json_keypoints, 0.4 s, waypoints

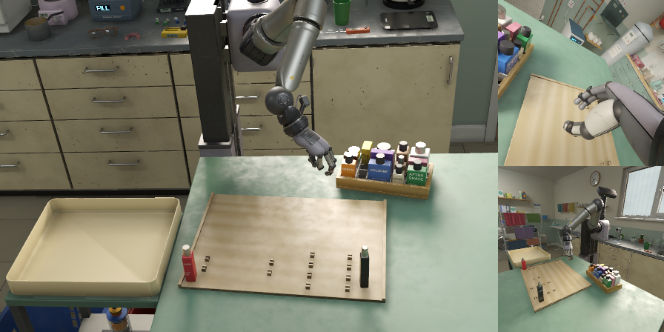R 241 -535 161, 8 11 -99, 78 -62 -1, 31, tips 13 17 104, 20 61 105, 6 61 106, -8 34 55. Base. Camera 268 -1876 1102, -13 81 -57, 99 10 -8
{"arm": {"points": [231.4, -548.6, 279.5, 220.5, -519.1, 160.9, 260.8, -550.9, 160.4], "thumb": [12.9, 17.1, 104.2], "index": [20.0, 60.7, 105.4], "middle": [5.5, 61.5, 105.6], "ring": [-8.4, 33.6, 55.2]}, "base": [0.0, 0.0, 0.000]}

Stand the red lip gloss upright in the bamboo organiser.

{"arm": {"points": [105.9, -638.9, 280.1, 100.7, -611.4, 160.6, 127.0, -655.3, 160.3], "index": [20.0, 60.6, 105.4], "middle": [5.5, 61.5, 105.5], "ring": [-8.4, 33.6, 55.3]}, "base": [0.2, 0.2, 0.000]}
